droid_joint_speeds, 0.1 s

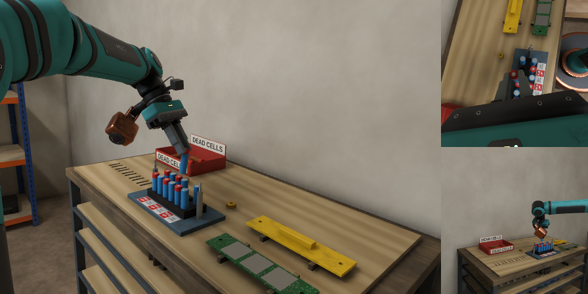R joints -4 -6 103 -32 95 -69, 558 -84 166, -17 -54 -82, -96 29 0, 17. Base. Camera -169 -297 377, 95 16 -26, 18 -98 5

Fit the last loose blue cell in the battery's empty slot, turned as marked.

[0.01, 0.00, 0.02, -0.07, 0.05, 0.07, 0.94, 0.000, 0.000, 0.00]
